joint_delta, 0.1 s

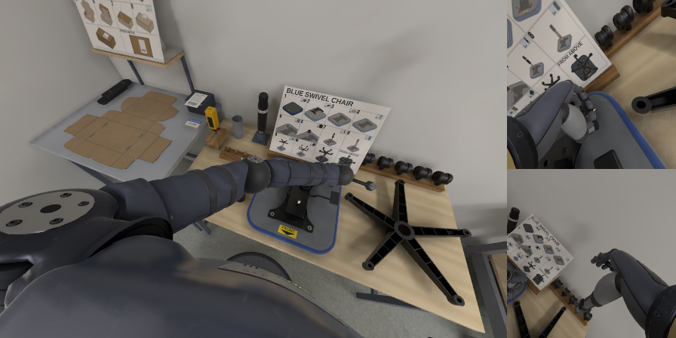R joints 63 86 -33 110 94 -62 5, 510 -386 534, 33 12 -94, 88 32 35, 94, tips 15 -8 124, 21 101 125, 4 101 125, -13 102 122, -27 99 105. L joints 56 -17 -87 39 22 -55 72, 587 -169 61, 0 -2 -100, -100 10 0, 0, tips 18 -35 106, 19 -55 109, 7 -44 69, -10 -41 61, -21 -40 55. Torso joints 729. Base. Head 21 57. Camera 116 25 728, 51 20 -84, 36 -93 0

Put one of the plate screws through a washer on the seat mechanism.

R500499500500499499501501t500500500i500500500m500500500l500502499 L501507498509507508475500t500497499i500503499m500500500r500500500l500500500 B500500500 E499500
